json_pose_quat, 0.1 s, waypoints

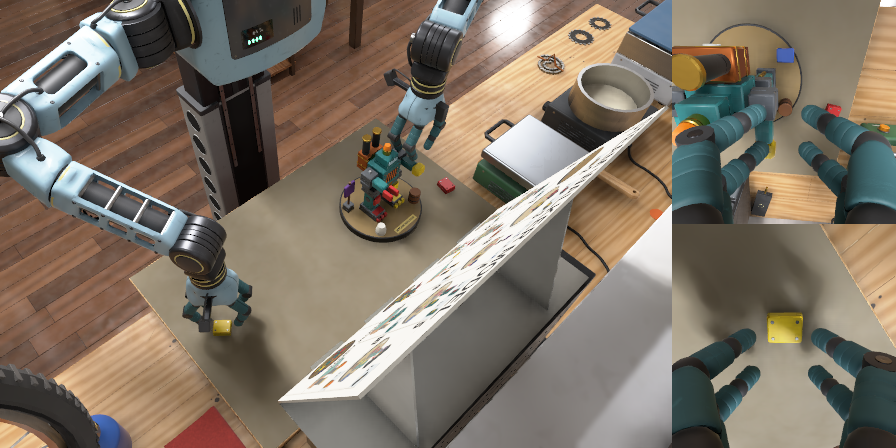R 404 -372 908, 0 0 -100, -65 -76 0, 44, tips 19 -30 131, 19 30 131, -19 30 131, -19 -30 131. L 423 91 1038, 0 -4 -100, -5 100 -4, 28, tips 19 22 131, 19 -22 131, -19 -21 131, -19 21 131. Base. Camera 853 -526 1796, -42 40 -81, 67 74 2
{"right": {"position": [0.404, -0.372, 0.908], "rotation": [0.002, -0.939, 0.344, 0.001], "gripper": 0.044, "thumb": [0.019, -0.030, 0.131], "index": [0.019, 0.030, 0.131], "middle": [-0.019, 0.030, 0.131], "ring": [-0.019, -0.030, 0.131]}, "left": {"position": [0.423, 0.091, 1.038], "rotation": [0.001, 0.023, -0.999, 0.021], "gripper": 0.028, "thumb": [0.019, 0.022, 0.131], "index": [0.019, -0.022, 0.131], "middle": [-0.019, -0.021, 0.131], "ring": [-0.019, 0.021, 0.131]}, "base": [0.000, 0.000, 0.000]}

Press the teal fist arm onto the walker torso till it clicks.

{"right": {"gripper": 0.045, "thumb": [0.019, -0.031, 0.131], "middle": [-0.019, 0.031, 0.131]}, "left": {"position": [0.424, 0.091, 1.043], "rotation": [-0.001, 0.023, -1.000, 0.016], "gripper": 0.030, "thumb": [0.019, 0.023, 0.131], "index": [0.019, -0.023, 0.133], "ring": [-0.019, 0.020, 0.131]}, "base": [0.000, 0.000, 0.001]}
